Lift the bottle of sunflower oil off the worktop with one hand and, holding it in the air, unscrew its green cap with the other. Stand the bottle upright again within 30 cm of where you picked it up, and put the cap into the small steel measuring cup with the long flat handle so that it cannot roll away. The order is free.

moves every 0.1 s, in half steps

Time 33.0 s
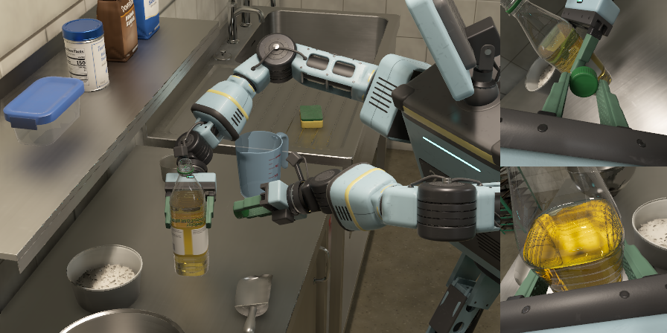C530 R463749624498533406400500502076e514693721 L492739625416541536554570547035e581692545

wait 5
R502500500500500500522
hold
hold
R500504502
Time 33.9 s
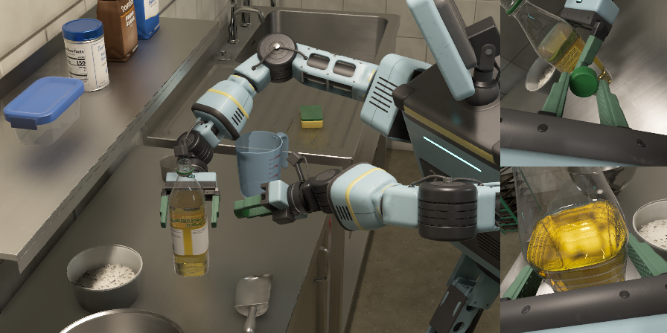C530 R463749624498533405400500502098e514693721 L492739625416541536554570547035e581692546

R499504508
R501504520
R504504544
R503504572
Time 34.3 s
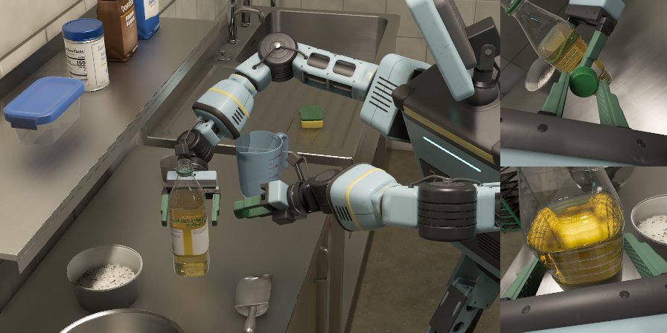C530 R463750628498533406400500502098e516694724 L492739625416541536554570547035e581692546

R509496586501502494500
R522482578508506483500
R538464547513512474500
R559444504516516468500e546444540
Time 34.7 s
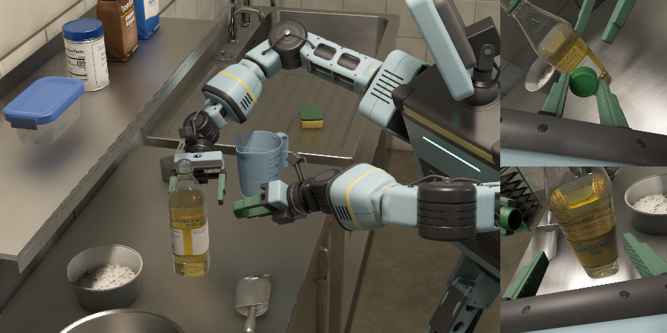C530 R467746644497538407401510507098e523689736 L492739625416541536554570547035e581692545

R576432480519518463500e546434528
R582428481520520465500e551422520
R583434489518520469500
R582450493518522469500
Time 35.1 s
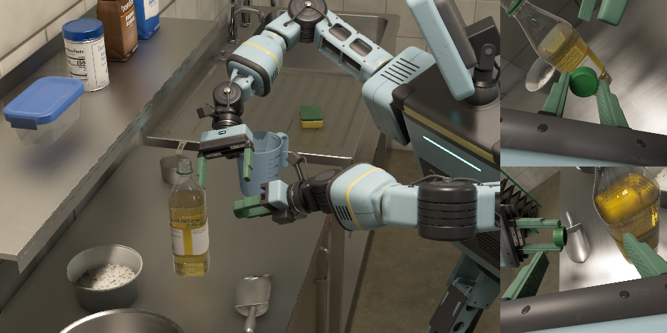C530 R484732641495551414408532524098e534673741 L492739625416541536554570547035e581692546

R568470493517522474500
R534494485510512485500
R508510481505504493500
R498510488
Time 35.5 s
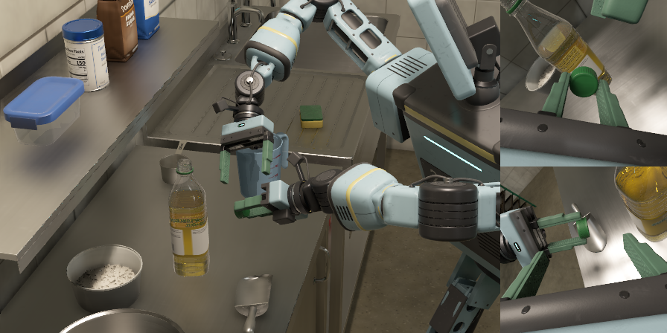C530 R493729638494559419416541536098e540661736 L492739625416541536554570547035e581692546

R499502496
hold
hold
R497504494500500500493
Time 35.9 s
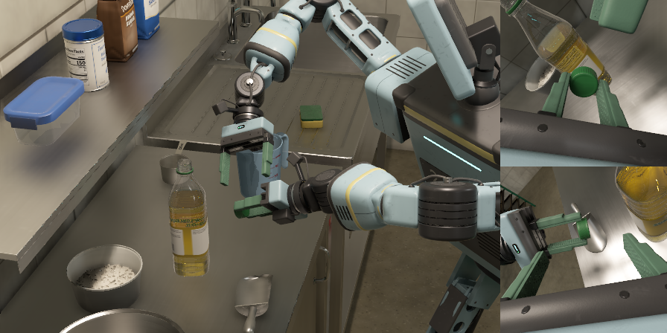C530 R494729638494559419416541536098e539661736 L492739625416541536554570547035e581692546

R496510486500500500471
R496518472
R497524462500500502462
R496530454
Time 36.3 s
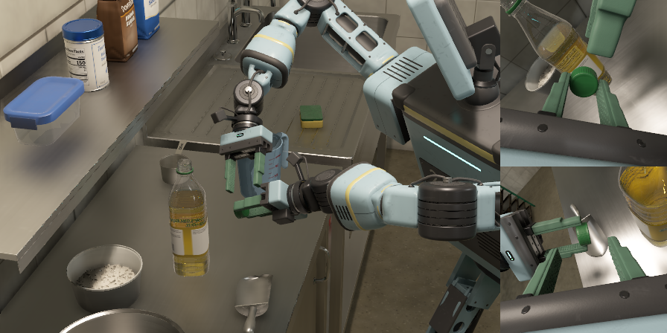C530 R493733632494559420416540536055e535662732 L492739625416541536554570547035e581692546

R494532454500500500486
R495528460
R498522470
R499514480
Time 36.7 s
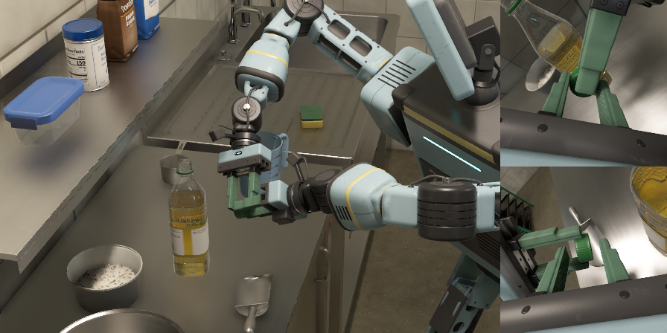C530 R492739623494559420416541536041e528666726 L492739625416541536554570547035e581692546

R498510488
hold
R500502498
hold
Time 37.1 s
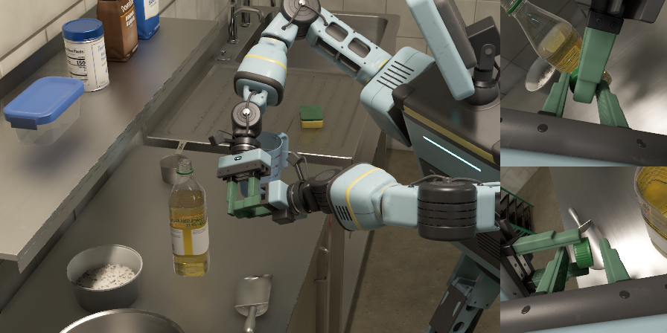C530 R492740622494559419416540536041e527667724 L492739625416541536554570547035e581692546

R502500500500500500472
hold
hold
hold
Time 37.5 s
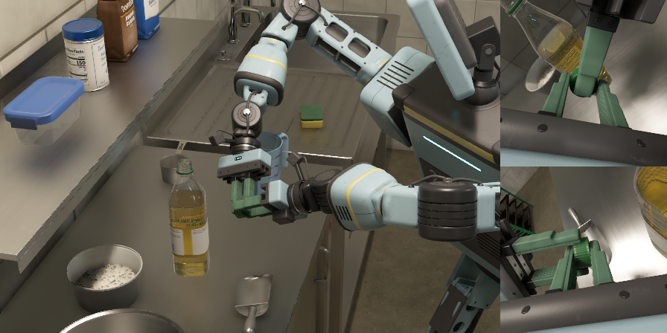C530 R492740622494559419416540536018e527667724 L492739625416540536554570547035e581692545

hold
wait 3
L500502500500500500527
hold
hold
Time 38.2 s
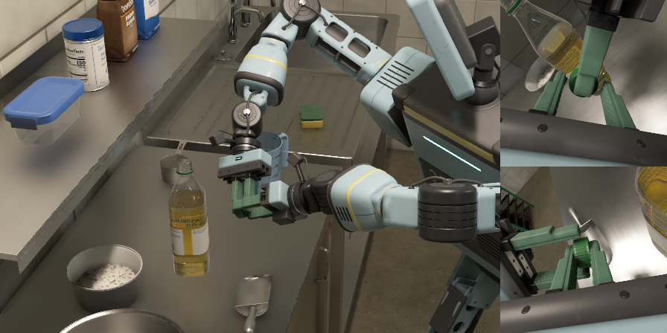C530 R492740622494559419416541536018e527667724 L492739625416540537554570547054e581692545

hold
hold
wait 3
L504496499
L510492497
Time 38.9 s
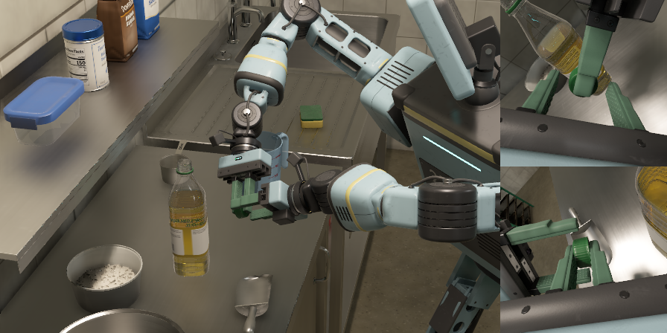C530 R492740622494559419416540536018e527667724 L492739625416540536554570547062e581692545

R501494506 L523486489
R500486518 L538478483
R499478540502502502500 L553466477500500500522
R495472569508508503500 L567458471e541458456
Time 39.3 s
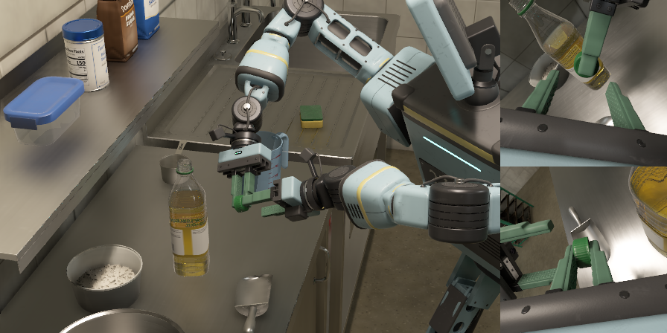C530 R492738626493559420416540537018e530665728 L500734622416540536554570547062e585688539

R484480597517514504500 L569460471500500500540e543456460
R471496615523520503500 L561466474500500500527
R458508623527526503500 L546472480500500500519
R454520627528532500500 L528486486
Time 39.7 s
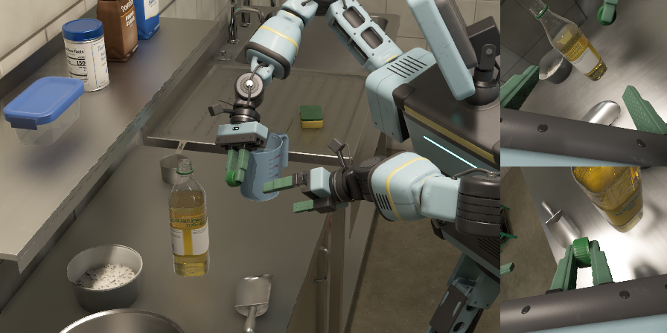C530 R486736649481570431421531553018e543655732 L513727616416540536554570547110e594681531

R454522629528534498500 L513490494
R454522629528536498500 L506496497
R454522629528538498500e518474480
R456524627526540499500e510484481
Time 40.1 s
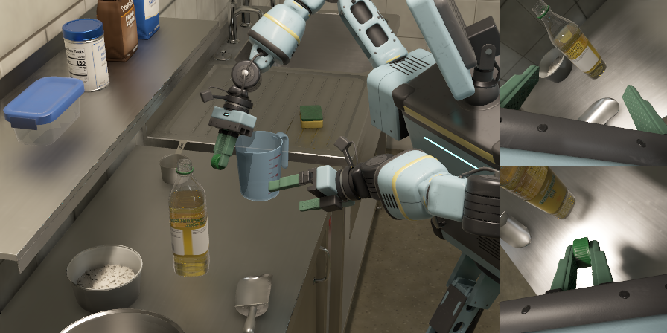C530 R476741676466582453439519577018e549648729 L515725615416540536554570547110e596680530

R456524627526540501500e500482470
R460524626527540503500e493484463
R462520624523540505500e488492473
R466524625519540504500e484504484
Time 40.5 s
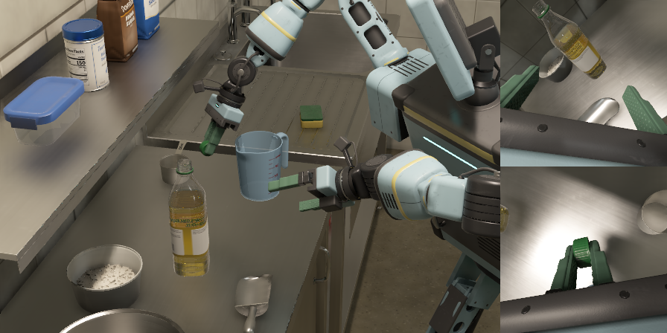C530 R468746703455587479464504593018e548645725 L515725615416540536554570547110e595680530

R470520623511534505500e484512504
R479520614504526503500e491522525
R486514593500520502500e496522535
R494512561498512500500e500518528
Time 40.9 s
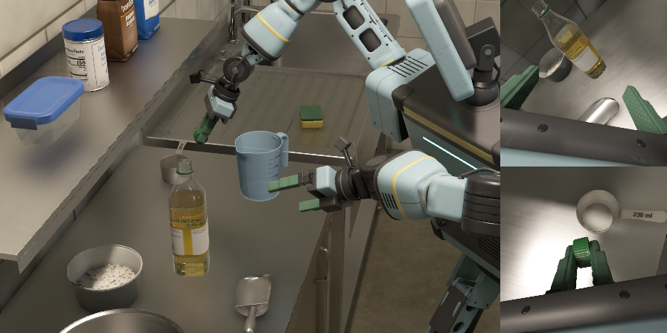C530 R462750726451587492484500599018e546650729 L515726615416540536554570547110e595680530

R496504533 L500498500
R500504512500502500500
hold
hold
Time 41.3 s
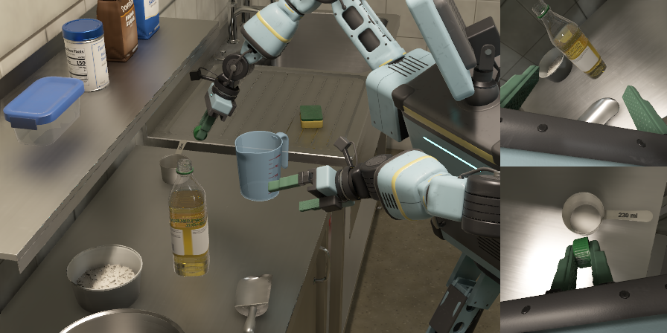C530 R462750731450586493486500599018e547651731 L515725615416540536554570547110e595680530

R492506499
R480512499
R461522497
R445530497
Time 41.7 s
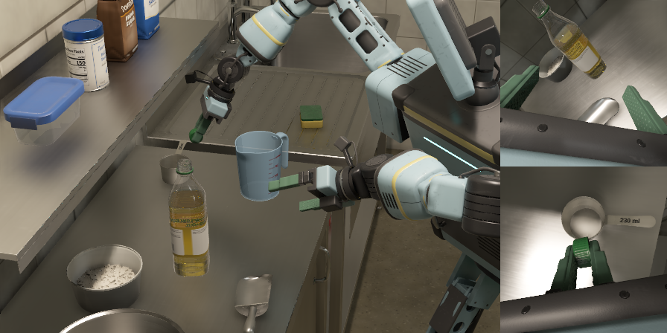C530 R458753730450586493486500599018e543654731 L515725615416540536554570547110e595680530

R435536496
R433542497
R449554499
R474562499
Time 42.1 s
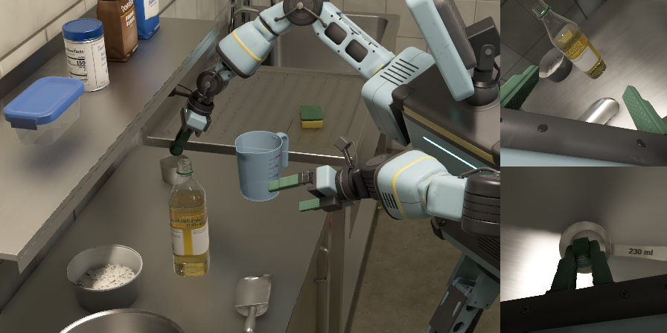C530 R445763730451587493486500599018e531665730 L515725615416540536554570547110e595680530

R492556499
R498544498
R500532500
R500524500
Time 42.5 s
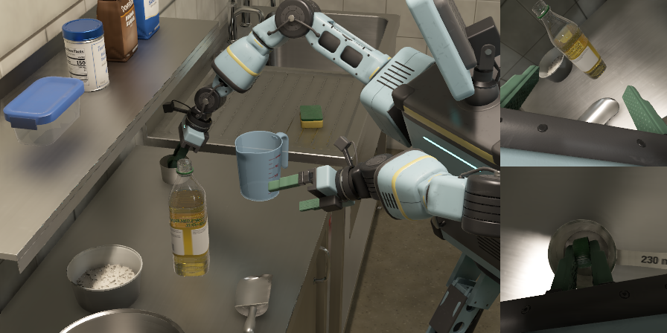C530 R443773730450586493486501599018e527672731 L515725615416540536554570547110e595680530

R502518500
R500514500
hold
hold
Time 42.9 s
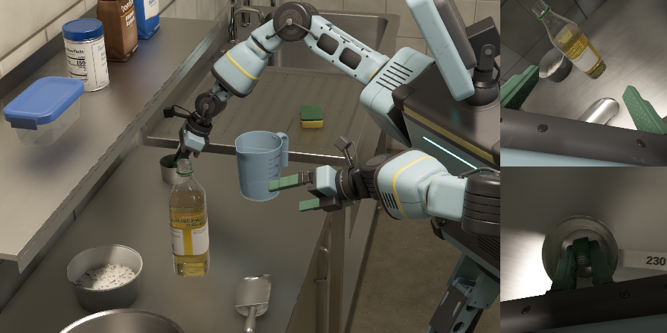C530 R443776730450586493486501599018e526674731 L515725615416540536554570547110e595680530

hold
R502500500502500500510
R502500500502500500509
hold
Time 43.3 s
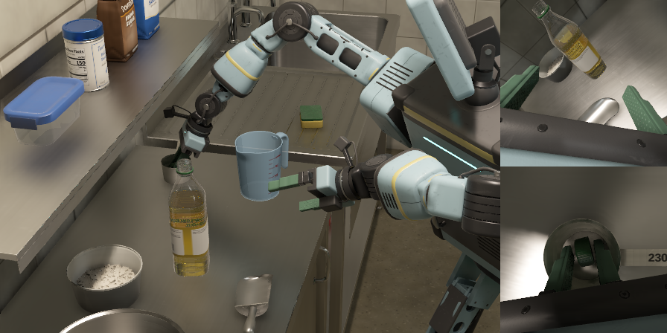C530 R444776730450586493486500599027e526674731 L515725615416540536554570547110e595680530

hold
R498498500
R500486500
R500470500
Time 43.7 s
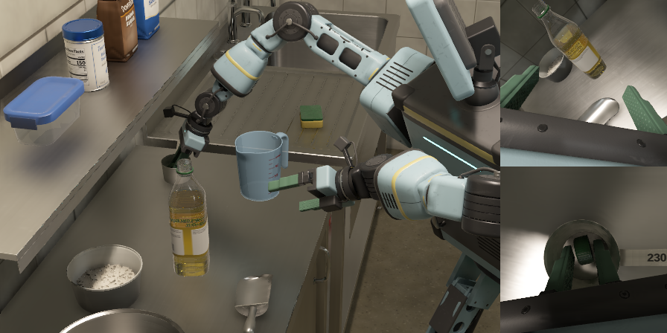C530 R444775730450586493486500599027e527673731 L515725615416540536554570547110e595680530

R500444500
R506424501500500500514
R535422504
R561432506498500500530
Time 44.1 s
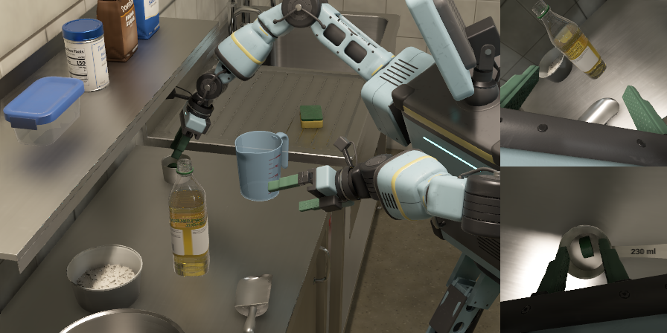C530 R447760730450586493486500599041e533663730 L515725615416540536554570547110e595680530

R574444509
R570456509500500498515
R551470507
R529480504
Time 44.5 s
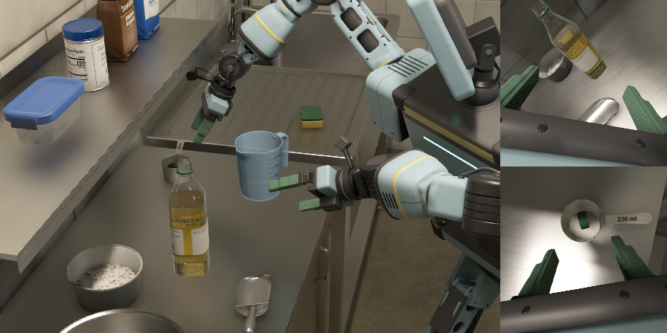C530 R460750732450586493486500599070e546652732 L515725615416540536554570547110e595680530

R512492500
hold
hold
R500500500
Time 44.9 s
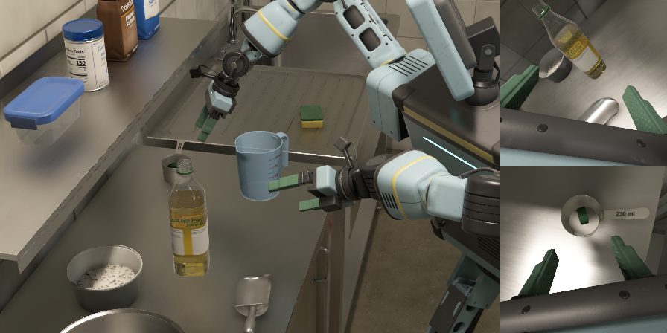C530 R462749732450586493486500599070e548651732 L515725615416540536554570547110e595680530

hold
hold
hold
hold
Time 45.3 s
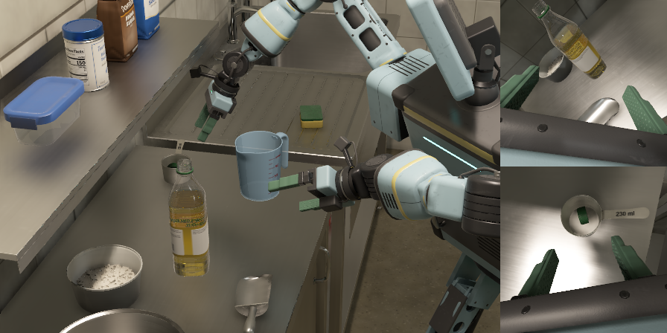C530 R462749732450586493486500599070e548651732 L515725615416540536554570547110e595680530

hold
hold
hold
hold
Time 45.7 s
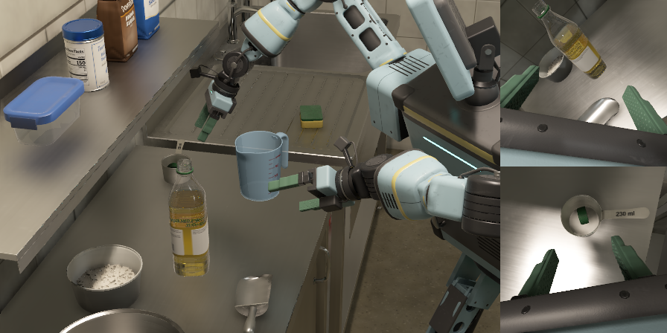C530 R462749732450586493486500599070e548651732 L515725615416540536554570547110e595680530

done
